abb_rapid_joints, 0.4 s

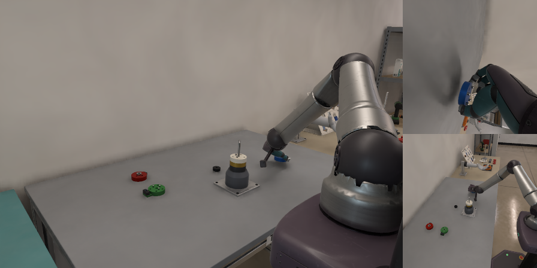R joints 59 68 31 81 34 -38 -115, 549 -504 37, -12 -78 -61, 99 -15 0, 35, tips 15 10 124, 15 77 125, 6 44 68, -9 40 60, -21 40 54. Torso joints 706. Base. Camera -103 546 500, 71 -64 -30, -67 -75 3
MoveAbsJ [59.3,67.9,30.9,81.3,34.2,-38.2,-115.4], vmax, fine, tool0;
g_MoveTo 35.2;
Set_thumb [15.4,10.4,124.3];
Set_index [15.5,77.5,125.2];
Set_middle [6.1,43.7,67.6];
Set_ring [-9.5,40.5,59.6];
Set_little [-21.0,40.0,54.0];
Set_torso [705.8];
Set_base [0.0,0.0,0.0];

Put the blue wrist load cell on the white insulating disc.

MoveAbsJ [68.6,53.2,40.4,103.2,18.5,-31.2,-112.4], vmax, fine, tool0;
g_MoveTo 20.2;
Set_thumb [16.2,29.4,122.3];
Set_index [17.1,59.1,122.1];
Set_middle [6.1,43.7,63.1];
Set_ring [-10.5,41.7,56.2];
Set_little [-21.2,41.4,50.9];
Set_torso [704.7];
Set_base [0.0,-0.1,0.0];
